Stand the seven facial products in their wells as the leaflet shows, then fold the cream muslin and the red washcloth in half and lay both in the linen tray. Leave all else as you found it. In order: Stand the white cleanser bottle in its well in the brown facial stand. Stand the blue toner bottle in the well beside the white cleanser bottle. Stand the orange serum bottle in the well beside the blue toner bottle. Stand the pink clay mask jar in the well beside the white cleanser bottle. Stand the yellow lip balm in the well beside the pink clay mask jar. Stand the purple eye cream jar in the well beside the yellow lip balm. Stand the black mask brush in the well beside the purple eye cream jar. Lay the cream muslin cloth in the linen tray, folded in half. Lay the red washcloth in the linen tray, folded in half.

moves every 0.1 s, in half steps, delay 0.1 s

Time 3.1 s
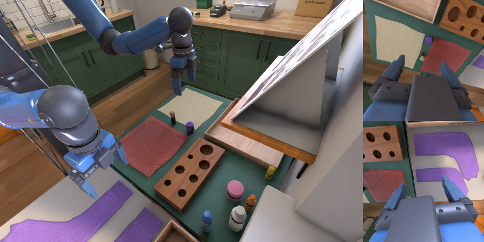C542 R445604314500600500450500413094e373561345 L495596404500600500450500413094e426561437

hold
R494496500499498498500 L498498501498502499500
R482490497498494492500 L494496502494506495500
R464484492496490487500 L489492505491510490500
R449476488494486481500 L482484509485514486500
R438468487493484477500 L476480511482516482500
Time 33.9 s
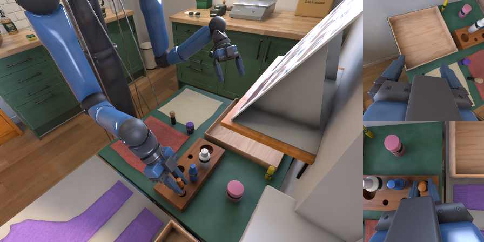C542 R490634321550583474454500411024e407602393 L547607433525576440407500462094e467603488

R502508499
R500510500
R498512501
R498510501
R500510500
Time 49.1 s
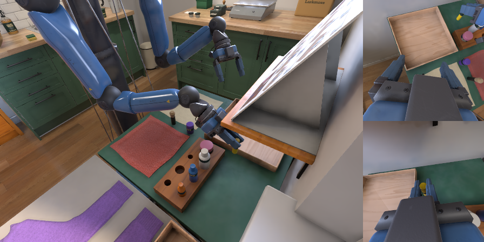C542 R537621353570553453444500417017e421600399 L547607433525576440407500462094e467603488

R406480529500496500500
R405486522499494498500
R407492513500494500500
R419502501500494500500
R433516492500494500500
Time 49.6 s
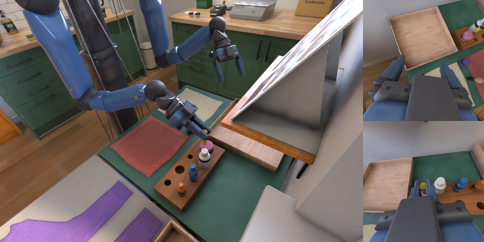C542 R511617359573553457449500414017e395604405 L547607433525576440407500462094e467603488

R448530486500496500500
R462536484500496500500
R476538486
R487532490500498500500
R493518494
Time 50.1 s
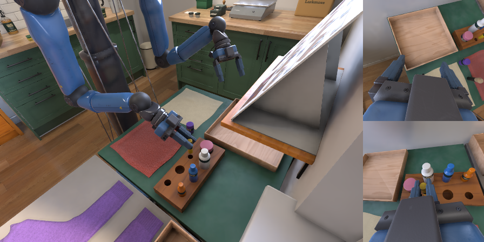C542 R500626356575553460453500412017e383602410 L547607433525576440407500462094e467603488

hold
hold
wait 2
R502502499
R502506499
R502510499
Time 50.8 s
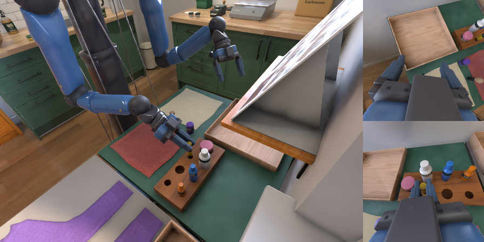C542 R499628355575553460453500412017e382602411 L547607433525576440407500462094e467603488

R502510499
R502510499
R500510500
R500510500
R500512500
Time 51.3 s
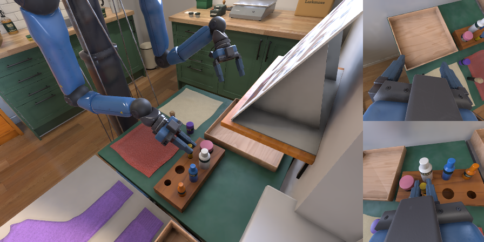C542 R500631355575553460453500412017e383602411 L547607433525576440407500462094e467603488

R500510500
R500510500
R498510501
R498510501
R500510500
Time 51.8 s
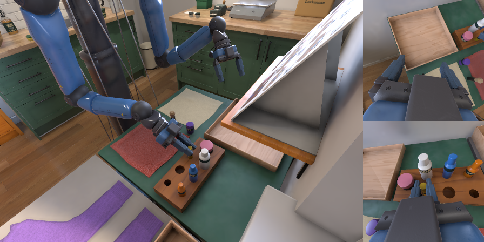C542 R500634355575553460453500412017e383602411 L547607433525576440407500462094e467603488

R500510500
R500510500
R500510500500498500512
hold
hold
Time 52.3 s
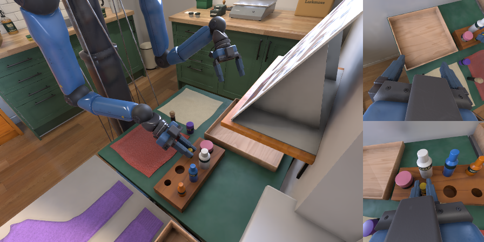C542 R500636355575553461454501411017e383602411 L547607433525576440407500462094e467603488

hold
hold
R500500500
hold
hold
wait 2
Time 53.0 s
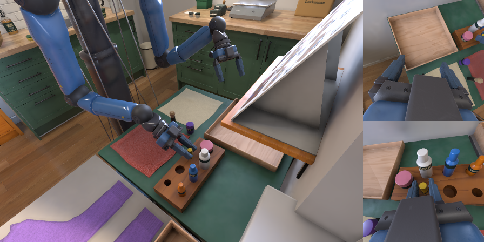C542 R500637355575553461454500411029e383602411 L547607433525576440407500462094e467603488

R493486503
R486472508
R482466513501500502500
R482464519501500508505
R485474535505498515500
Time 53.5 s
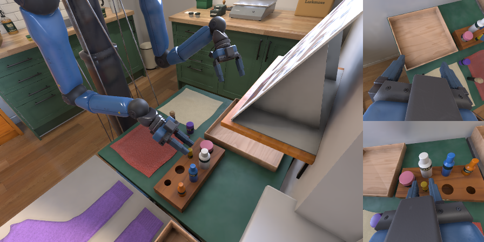C542 R497631357574554461454500411029e380602412 L547607433525576440407500462094e467603488

R490484551510494522511
R494488560512492527500
R499488562514494531506
R504490557514494531500
R506494554514492531505
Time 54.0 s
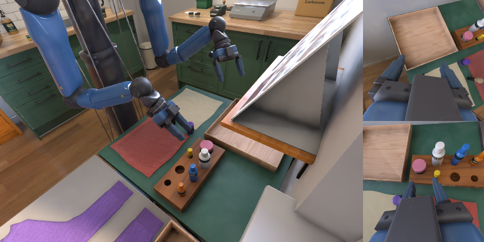C542 R494626372561574471458498409046e382602408 L547607433525576440408500462094e467603488

R507500551514492531500
R509504551514492531504
R509512555514492531500
R508520558514494531500
R507528556513494529500
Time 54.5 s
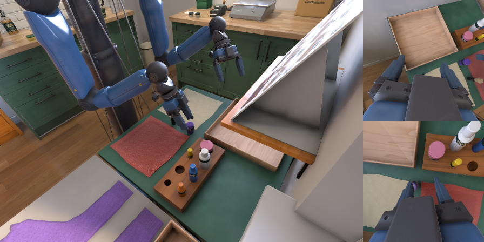C542 R496628387538591485466499406055e399604404 L547607433525576440408500462094e467603488

R505532550511494526500
R503526536509496520500
R500516520506496513500
R499506507502498505500
hold
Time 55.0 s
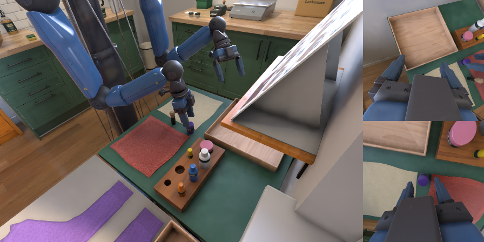C542 R497634397520598493470500405055e410603404 L547607433525576440407500462094e467603488

R500500500
hold
hold
R503516501
R504534500500500500470
R504538498
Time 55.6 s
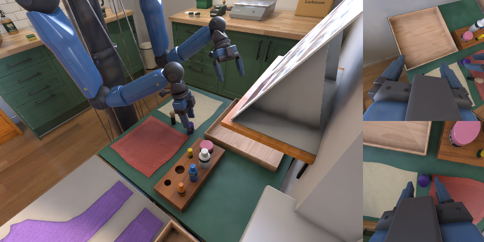C542 R498637397520598493469500405055e410603404 L547607433525576440407500462094e467603488

R504534498
R502520499
R500506500
hold
hold
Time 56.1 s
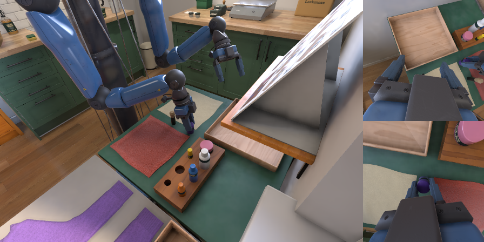C542 R499643397520598493469500405032e409603404 L547607433525576440407500462094e467603488

hold
R500500500500500500493
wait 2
R492492488
R482484475
R472474456500502500500
R462466438500506500500
R458462425500510500500
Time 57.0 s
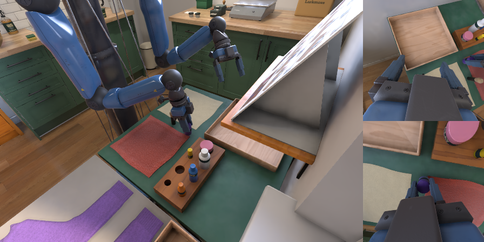C542 R495640391520598494469500405032e406603403 L547607433525576440407500462094e467603488

R461462417500512500500
R469466411498512501500
R478472405498514501500
R489482402499514503500
R500490402498510501500
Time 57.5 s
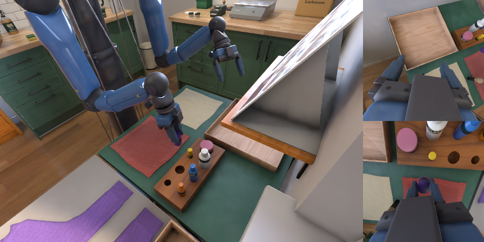C542 R485630368520598492459501409032e406603401 L547607433525576440407500462094e467603488

R507500407500506500500
R513508420500504500500
R512512442
R509512465
R504506485
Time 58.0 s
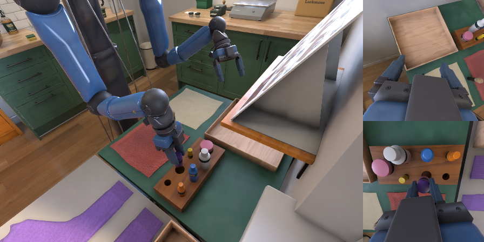C542 R487631345518598491454501411032e414601393 L547607433525576440407500462094e467603488

hold
hold
R500500500
hold
hold
hold
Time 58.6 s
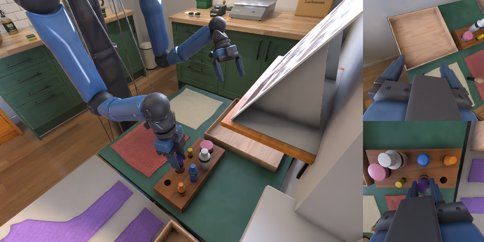C542 R488632343519598491454500411032e415601392 L547607433525576440407500462094e467603488

R501502502
R501506502
R500510500
R500510500
R500510500
R500510500
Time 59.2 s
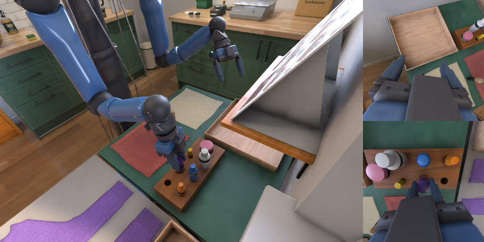C542 R488634343518598491454500411032e415601392 L547607433525576440407500462094e467603488

R500510500
R500510500
R500510500
R498510501
R498510501
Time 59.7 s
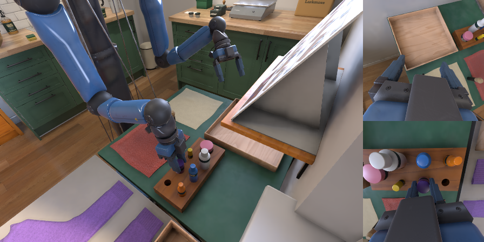C542 R488637343519598491454500411032e414601392 L547607433525576440407500462094e467603488

R500510500
R500510500
R500512500
R500512500
R500508500500500500512
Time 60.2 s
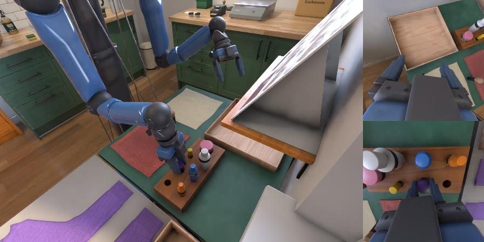C542 R488640343519598491454500411032e413601393 L547607433525576440407500462094e467603488

hold
hold
R500502500
hold
hold
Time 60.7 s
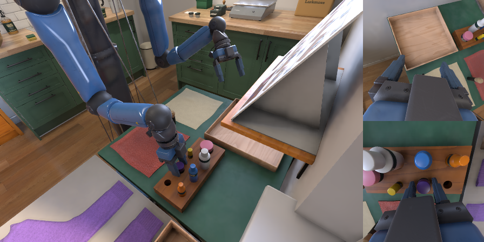C542 R488642343518598491454500411044e413601393 L547607433525576440407500462094e467603488

hold
hold
hold
R498482501
R496466502
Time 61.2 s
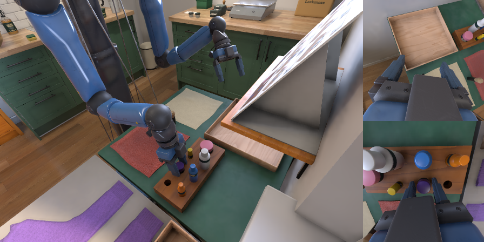C542 R488641343518598491454500411044e413601393 L547607433525576440407500462094e467603488

R492468508
R485474515
R472478535
R459478555500500500503
R455478577499498498500
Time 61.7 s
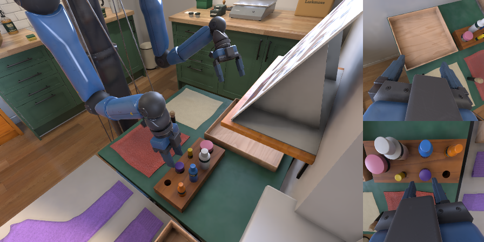C542 R483633349519598491454500411044e411602395 L547607433525576440407500462094e467603488

R460476592499494498500
R469476599498490496500
R480478603499486494500
R490484605499484492500
R497488606499482492500
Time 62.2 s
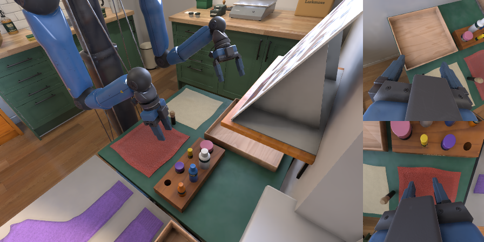C542 R474627375524597490461500408047e394603406 L547607433525576440407500462094e467603488

R505492609499480492500
R509498610499480492503
R513506604498480490500
R515510594500480489500
R512512567499482492500
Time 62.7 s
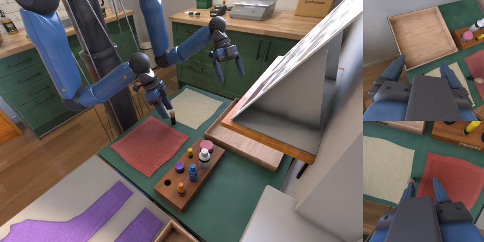C542 R476626404533594492479500402050e384603404 L547607433525576440407500462094e467603488

R507510541499488494500
R504506520501494497500
hold
hold
hold
hold
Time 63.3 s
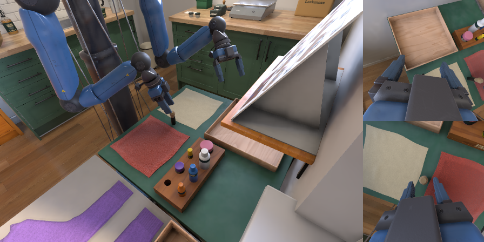C542 R477628412537593495486500401050e382602402 L547607433525576440407500462094e467603488

R504512500
R507524501
R509534500
R509540500500500500469
R506536499
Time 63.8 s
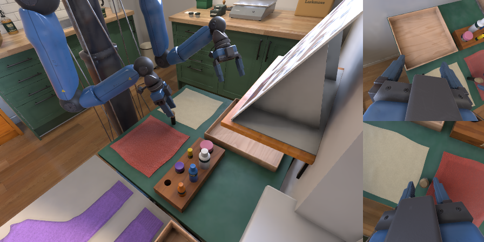C542 R479634412537593495486500401050e382602402 L547607433525576440407500462094e467603488

R504526500
R502514499
hold
hold
R500500500
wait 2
R501492487500502500500
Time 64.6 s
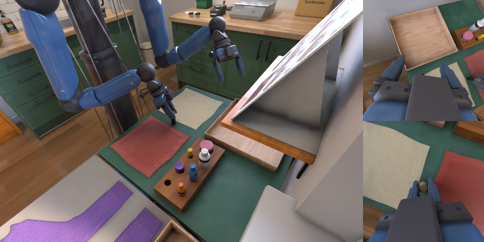C542 R480638412537593495486500401025e382602402 L547607433525576440407500462094e467603488

R501484469500504500500
R502476445500506500500
R499472424499508498500
R497470409499510498500
R493470405498510501500
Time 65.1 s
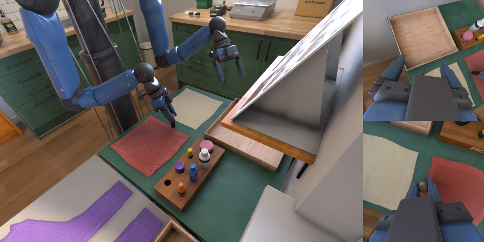C542 R480634400537593494482501402025e382602405 L547607433525576440407500462094e467603488

R489472402498512501500
R486476399498512501500
R484478400500512500500
R486482399500514500500
R488488398498514501500
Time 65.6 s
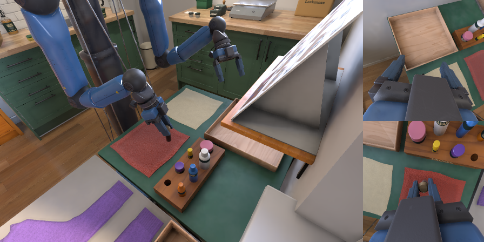C542 R477626373536593490472501404025e388603408 L547607433525576440407500462094e467603488

R491492397498514501500
R498496396498514501500
R503502398498512501500
R509508406498512501500
R514510419500510500500
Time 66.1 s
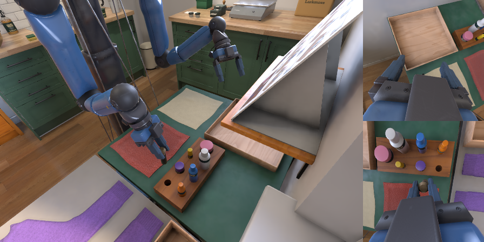C542 R475625344535593485460500408025e400603401 L547607433525576440407500462094e467603488

R513510442500508500500
R511508465498508501500
R506504484
hold
hold
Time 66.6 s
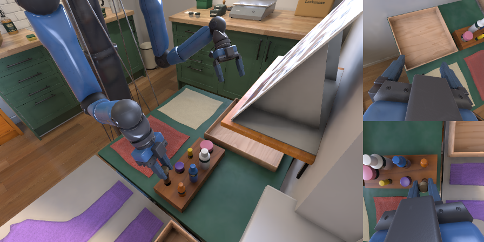C542 R478627330533593483453500412025e407602394 L547607433525576440407500462094e467603488

hold
hold
R500502500
R500504500
R501508502
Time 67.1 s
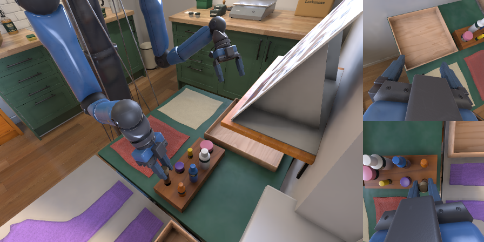C542 R478628330533593482453500411025e407602394 L547607433525576440407500462094e467603488

R499510503
R499510503
R500510500
R500510500
R500510500
